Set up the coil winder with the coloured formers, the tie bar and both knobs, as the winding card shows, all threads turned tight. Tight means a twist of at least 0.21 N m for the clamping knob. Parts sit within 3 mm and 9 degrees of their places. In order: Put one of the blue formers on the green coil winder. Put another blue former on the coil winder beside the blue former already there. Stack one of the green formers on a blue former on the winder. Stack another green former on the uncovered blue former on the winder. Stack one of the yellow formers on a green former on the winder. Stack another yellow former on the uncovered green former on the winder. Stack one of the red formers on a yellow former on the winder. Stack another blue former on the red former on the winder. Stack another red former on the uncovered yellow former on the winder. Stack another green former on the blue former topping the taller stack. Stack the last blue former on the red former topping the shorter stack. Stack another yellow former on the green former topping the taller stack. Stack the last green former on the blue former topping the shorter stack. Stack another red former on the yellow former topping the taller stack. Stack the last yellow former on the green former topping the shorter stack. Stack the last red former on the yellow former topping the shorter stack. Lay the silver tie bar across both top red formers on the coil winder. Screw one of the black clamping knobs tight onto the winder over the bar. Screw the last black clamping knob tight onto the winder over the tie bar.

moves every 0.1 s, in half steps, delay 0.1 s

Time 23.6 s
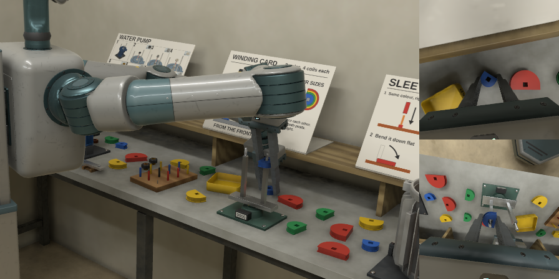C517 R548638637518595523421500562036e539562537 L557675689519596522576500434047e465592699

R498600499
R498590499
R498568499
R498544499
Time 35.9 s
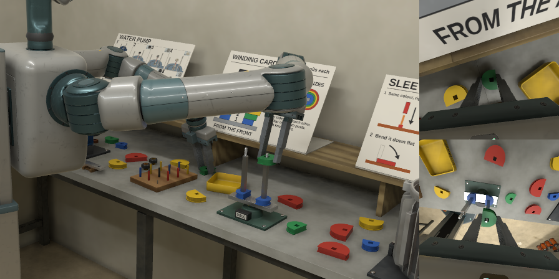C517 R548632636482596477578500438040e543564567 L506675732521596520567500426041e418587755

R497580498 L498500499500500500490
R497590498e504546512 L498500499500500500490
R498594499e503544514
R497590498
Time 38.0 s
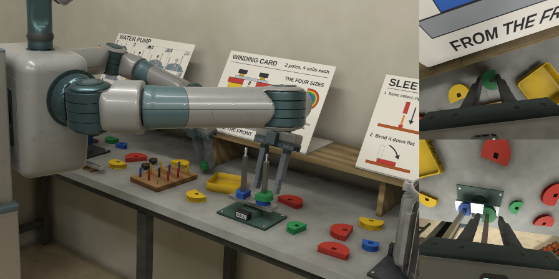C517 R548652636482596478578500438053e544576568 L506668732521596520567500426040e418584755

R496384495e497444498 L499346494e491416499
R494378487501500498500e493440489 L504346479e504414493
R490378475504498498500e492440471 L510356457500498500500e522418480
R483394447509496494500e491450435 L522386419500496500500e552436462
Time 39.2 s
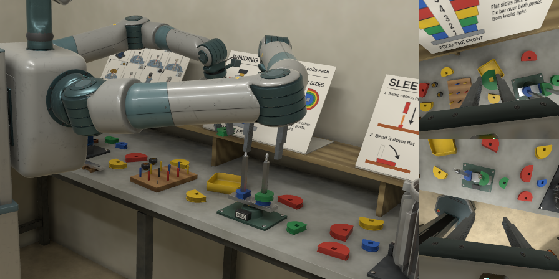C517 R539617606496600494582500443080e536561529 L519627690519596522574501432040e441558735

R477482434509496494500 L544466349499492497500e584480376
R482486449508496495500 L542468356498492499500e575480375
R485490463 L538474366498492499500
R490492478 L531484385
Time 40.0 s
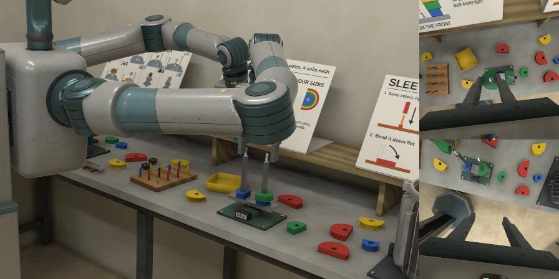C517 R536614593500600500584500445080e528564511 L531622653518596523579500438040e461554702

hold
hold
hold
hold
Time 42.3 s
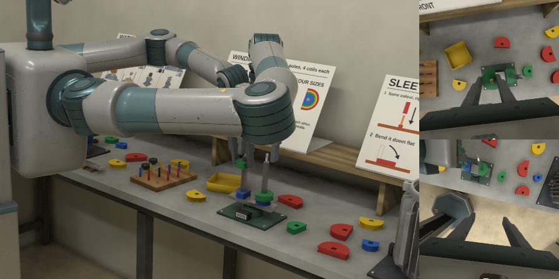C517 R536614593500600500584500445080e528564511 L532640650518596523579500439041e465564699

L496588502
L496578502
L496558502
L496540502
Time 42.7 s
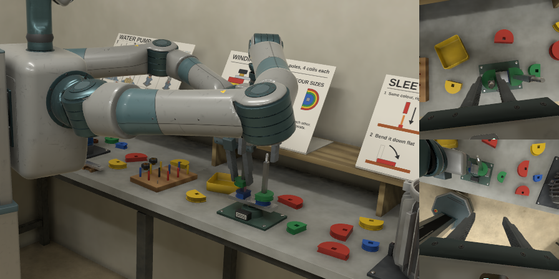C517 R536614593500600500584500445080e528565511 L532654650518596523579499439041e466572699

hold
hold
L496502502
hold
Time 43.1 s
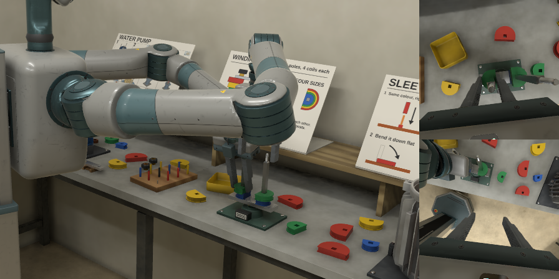C517 R536614593500600500584500445080e528565511 L532658650518596523579499439041e466575699

hold
L496498502500498500513
hold
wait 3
L496498502
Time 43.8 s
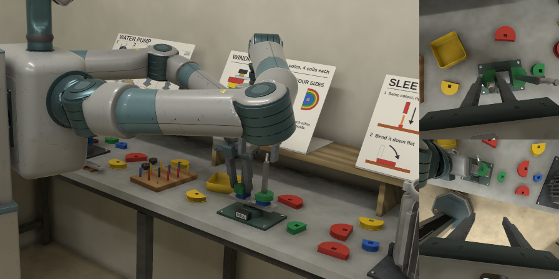C517 R536614593500600500584500445080e528565511 L532658650518596523580499439054e466575699

hold
hold
L498484499
L497462501
L497428501
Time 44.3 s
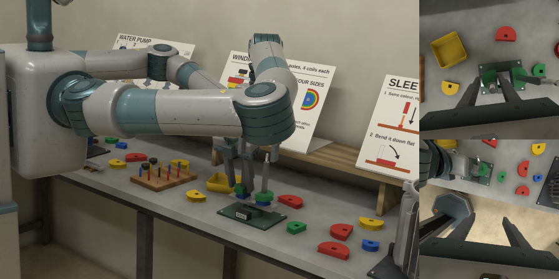C517 R536614593500600500584500445080e528565511 L532658650518596523580500440054e466575699

L497394501
L497362501e493420496
L497342501e490408494
R493500512 L482338506499494502500e484404499
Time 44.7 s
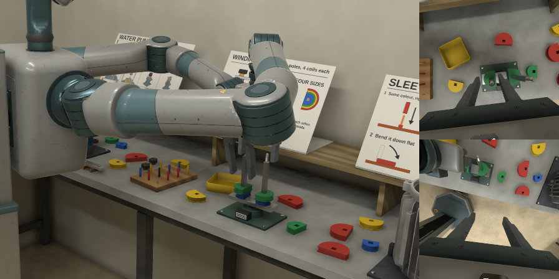C517 R536614593500600500584500445080e528565511 L532645650518596523580500439054e465567699

R486506531 L460348515498482503500
R475512562503500499500 L424378528494466506507
R464520593504498498500e536486574 L388418544490450505500
R454526620507498497500e543484597 L360454555487436506500
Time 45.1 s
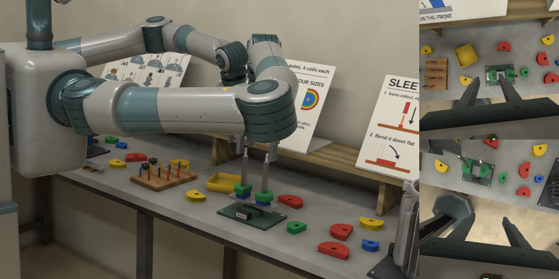C517 R534615597500600500584500445080e530564514 L527621652515596523584500445061e462553701

R447532639508498495500e547480618 L344476561487428506500e438478600
R443534648508500495500e546482634 L339484563485426505500e430482605
R441536652509500494500e543486647 L337488562485424505500e421486609
R440536654509500494500e537492652 L336488561483424504500e412490612
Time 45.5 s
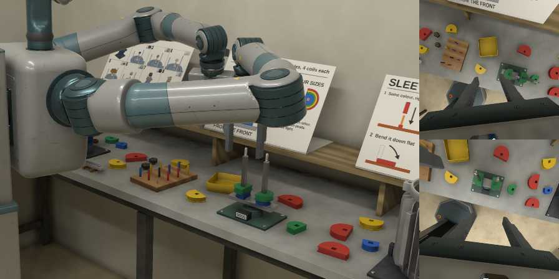C517 R528620617502600503584500446080e536560531 L506615660506598520597499477061e452548716

R439538655509500494500e529498659 L336488561483424504500e402490613
R441538656509500496500e522504662 L336488561483424501500e387490614
R441542656509498496500e512510663 L337488562484424499500
R442544655509498496500e503516662 L341490559485426498500
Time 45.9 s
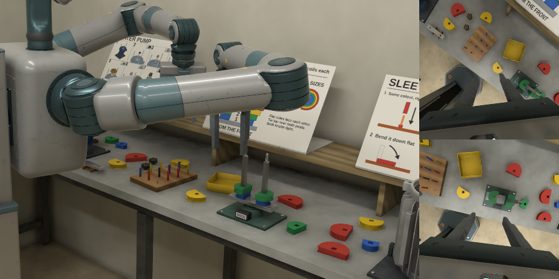C517 R519626640505600507584499446080e542559555 L482613670499599512599499517061e437546734

R440548654510498495500e495522659 L350492556486430496500
R441548652510500495500e487526659 L366494549488438497500
R441550652510500495500e478530658 L386502540489448498500
R444552651508500495500e470534655 L411508530492460497500
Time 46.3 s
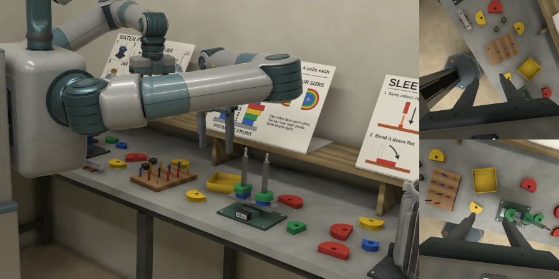C517 R510633664507599511584500446080e542561580 L459612679499600504586499552061e417544749

R444554651508498495500e462534648 L436514519494472499500
R446554652510498495500e453536645 L460514511496482500500
R445552650510498495500e446542641 L478510505
R445552650510500495500e438546638
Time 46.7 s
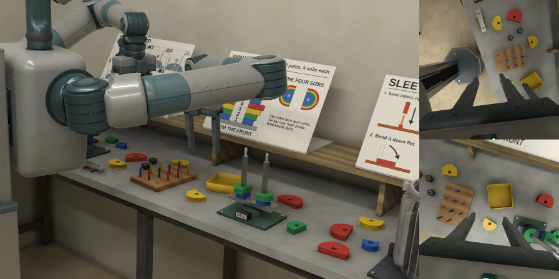C517 R502642688510598515584500446080e536566604 L447614683500600500575500567061e404545756

R446550648509500494500e431546634
R447552651509500494500e423546629
R447552651510500495500
R447550646510498495500
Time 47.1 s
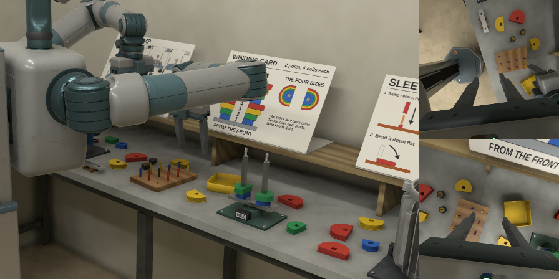C517 R493650711512598518585499447080e526572625 L446614684500600499573500568061e403545756

R452548635
R458544617508498495500
R468542598508500495500
R476538572
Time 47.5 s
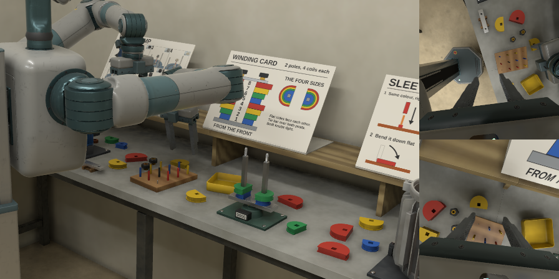C517 R485658733514597522585500447080e512579642 L446614684500600499573501568061e403545756

R486532550
R492522528
R496512514
R500504504503500499500
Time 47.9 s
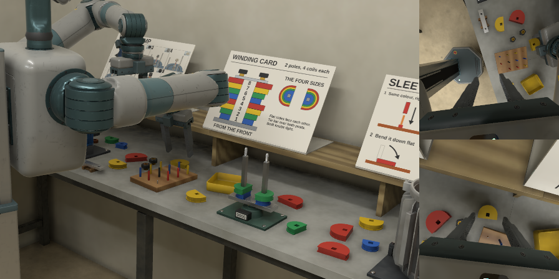C517 R482664743515596524585500447080e504584650 L446614684500600499573501568061e403545756

hold
hold
hold
hold
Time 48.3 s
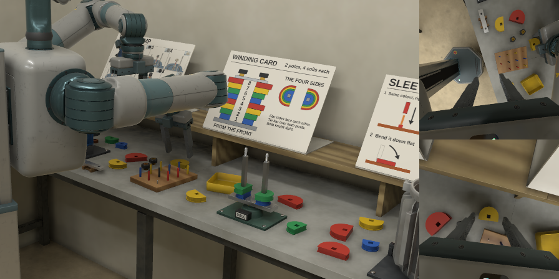C517 R482665744516596525585500447080e503584650 L446614684500600499573501568061e403545756

hold
hold
R500498496 L500498496
L501498494
R503498495 L503498492
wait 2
R499498497
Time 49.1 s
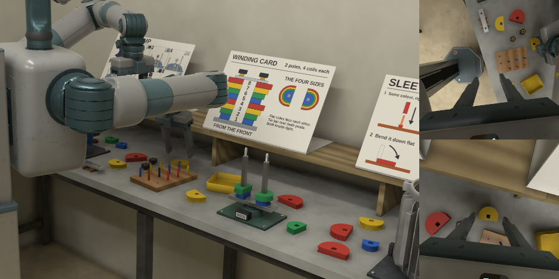C517 R482665744516596525585500447080e504584650 L446614683500600499573501568061e404545756

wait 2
R498522499
R497544501
R497558501500498500500
R497554501
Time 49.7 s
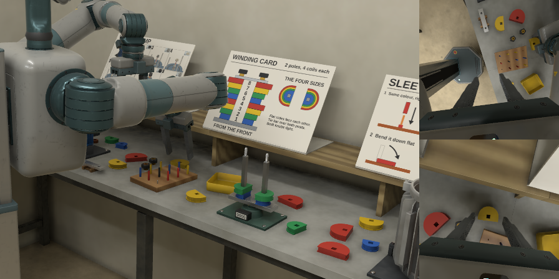C517 R482667744515596525585500447080e503586650 L447614683500600499573501568061e404545756

R498536499
R499518497500500500460
R499504497500500500460
R499500497500500500460
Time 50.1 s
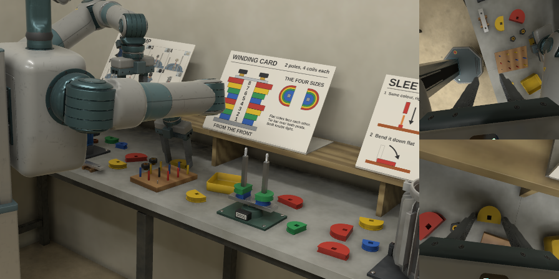C517 R482675744515596525585500448080e502590650 L447614683500600499573501568061e404545756

hold
hold
R499498497500500500490
R499498497500500500490
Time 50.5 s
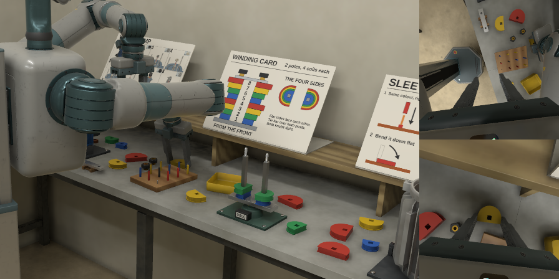C517 R482675744515596525585500448067e502590650 L447614683500600499573501568061e404545756

R499498497500500500490
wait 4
R501476494500502500500
R507450485500506500500 L499500497
R520422463501516498500
R536406438500526500500
R551402409500540500500
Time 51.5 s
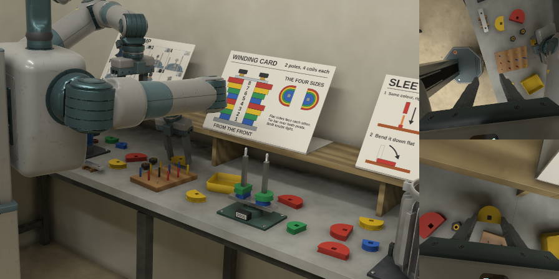C517 R483670743516596524584500445067e504587649 L447614683500600499573501568061e404545756

R567404388500548500500
R573412374500556500500
R578418367500558500500
R580422364499560502500
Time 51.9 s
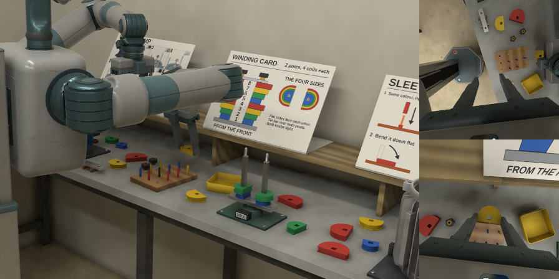C517 R491655728522595521569500428067e515576639 L447615683500600499573501568061e404545756

R581422362497562501500 L497500501503500499500
R582424360497562501500 L493512515503500502500
R582424360497562501500 L484528533505500503500
R582424360498562499500 L475552560507500507500
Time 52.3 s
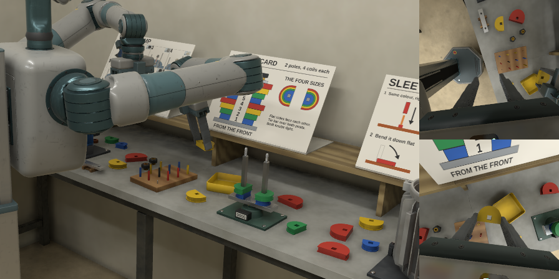C517 R504644708526596513543501410067e526567625 L446615684500600500573500568061e404545756

R581424362498562499500 L467572581511500509500
R581424362498562499500 L460588600513500510500
R581424362500562500500 L454598613514500511500
R581424362499562502500 L450604619515500514500
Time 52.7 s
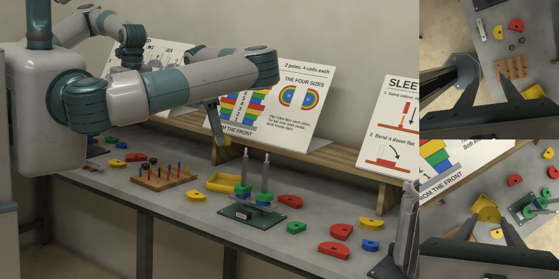C517 R516632687529596504512500401067e534560608 L442624694496600504573500568061e397553761

R582428360499562502500 L449606621515500514500e419572532
R584440357497564501500 L449608621517500515500
R585454355498564499500 L449606621516500512500
R582472360498562499500e516490387 L452600616516500512500
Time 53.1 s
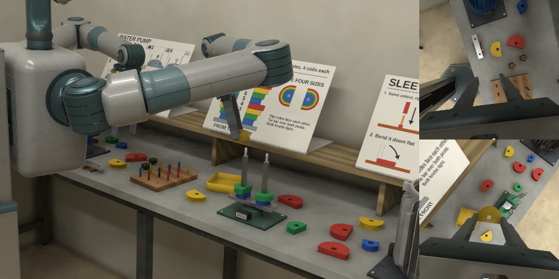C517 R529621666528596495479501402067e538554590 L435641713489599511573501568061e385565766

R575486370498558499500e512498392 L455594606514500511500
R564502389500550500500e508504411 L462582587513500510500
R551512409500540500500e506514429 L471572569510500506500
R536520435500528500500 L479556548509500505500
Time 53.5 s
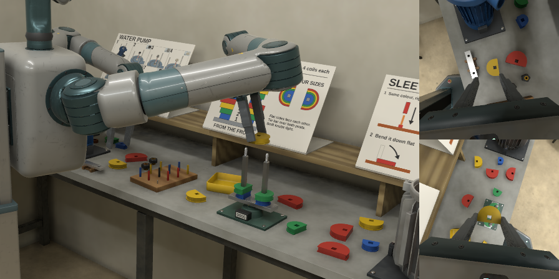C517 R541618646525596486450500413067e541553572 L428656730482597518573501568061e374574769

R524522458498518499500 L487542532
R512516477 L492526516
hold
hold
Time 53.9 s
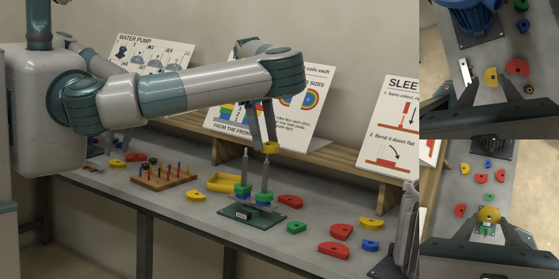C517 R546622638523596482439500421067e541556565 L426664737480596521573501568061e371578769

hold
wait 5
R496500500 L500496500
hold
hold
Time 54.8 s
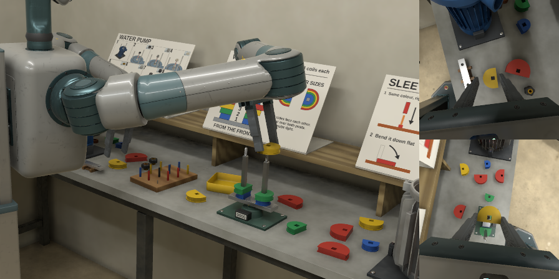C517 R547622637523596482439500421067e541556565 L425665737480596521573500568061e371579769

R498498499 L498498499
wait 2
R500506500 L500524500
R500514500 L500548500
R500526500500502500500 L499562502
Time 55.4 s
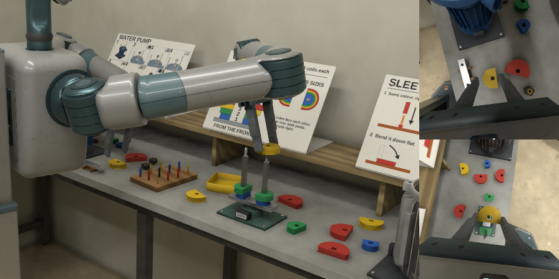C517 R546622638523596482439500421067e542556565 L426665737480596521573500568061e371579769

R500534500 L498558499
R498538499 L498538499
R498542499 L498520499501500498460
R497550498 L498506499501500498460
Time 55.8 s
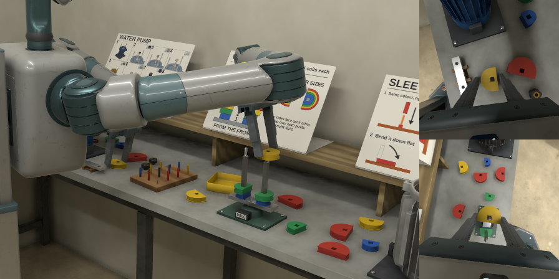C517 R547627638523595482438500421067e542559566 L426674738480596521573500568061e373584769

R499560497 L498500499500500500460
R500578500 L498500499500500500490e504492500
R499596497 L498500499500500500490e504492500
R498600499 L498500499500500500490e506498499
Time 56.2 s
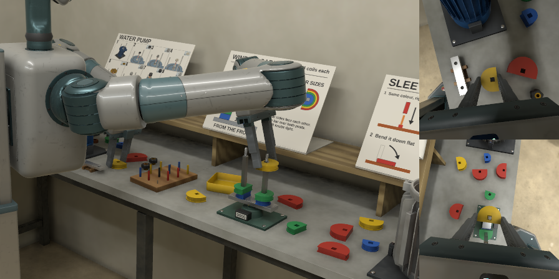C517 R546636638523596482438500421067e543564566 L426675738480596521573500568046e373584769

R499596497 Le506500499
R498570499
R498546499
hold
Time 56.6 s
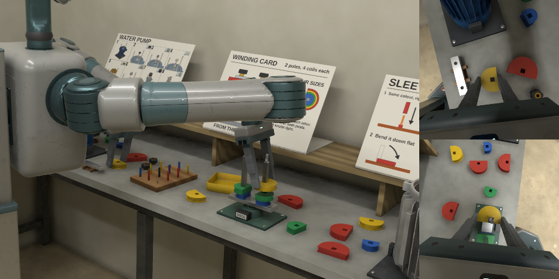C517 R546651638523596482438500421067e544571568 L426675738480596522573500568046e373583769

hold
hold
hold
R498500499502500501512
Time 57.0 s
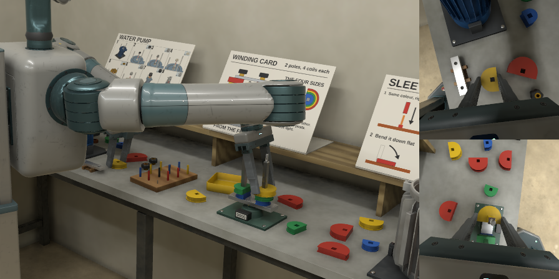C517 R546654638523595482438500421067e544573568 L426675738480596521573500568046e373583769

hold
hold
hold
R499488497 L502488497500502500500
R499472497 L506468494
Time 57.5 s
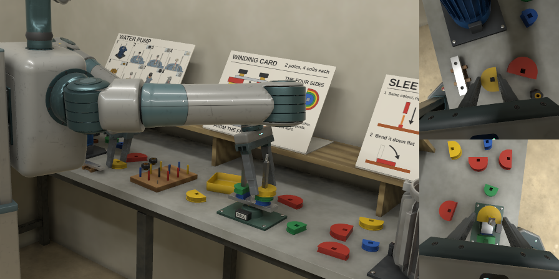C517 R546654638523596482438500421079e544573567 L426675738480596522573500568046e373583769

R501448498 L522444480500508500500
R499428497 L546426460500518500500
R500412496 L571420438500528500500
R504402493e494446491 L594422420500536500500
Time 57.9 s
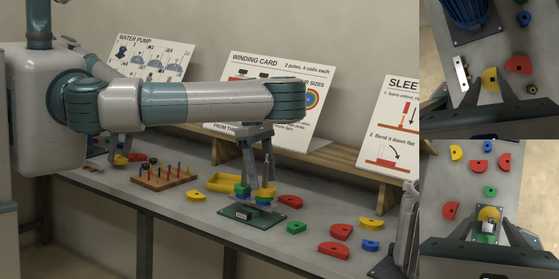C517 R546648638523596482438500421079e544570567 L428669736481596522575500566046e375580769

R511400486 L606426408500542500500
R518402478501498503500 L614430403500544500500e648454458
R530430462504498505500 L616434400500546500500e651454445
R548476445506496509500 L619436399500546500500e643452440
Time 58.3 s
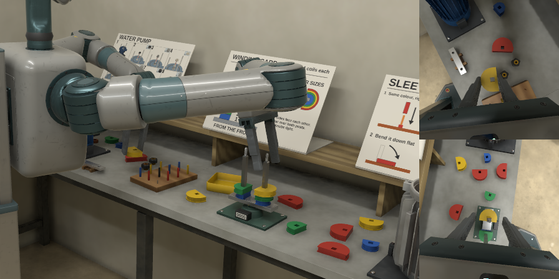C517 R548634637523596482438500421079e543562564 L444657723485596526587500549046e395574765

R561522427508496510487 L620438398500546500500
R571550419509496512500 L621440396498546499500
R575562417510496511500 L621442396498546499500
R575564417509496512500 L620442398499548497500
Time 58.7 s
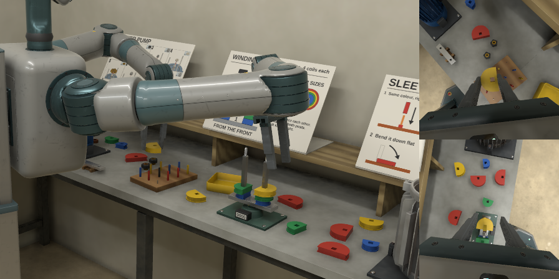C517 R556633627518597487440500420066e542564551 L462648708492595529597501526046e417567755

R573564416508496510500e487542422 L619442399499548497500
R574564419508496510500e487536433 L619442399499548497500
R574564419508496510500 L619442399500546500500
R574566419508496510500 L619442399500546500500
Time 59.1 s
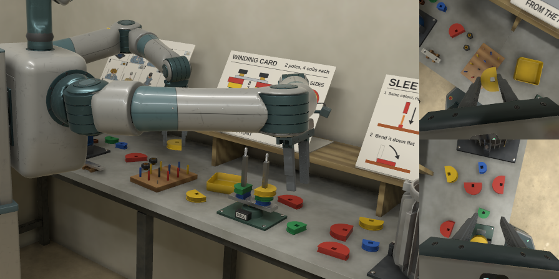C517 R568643615512599491442500419066e540571538 L481639692499596529600501501046e435562742

R571564419508496510500 L619442399499546497500
R568560424508496510500 L618442401499548497500
R558554433506496509500 L618440401499548497500
R553548441506496509500 L618440401499548497500e562476395
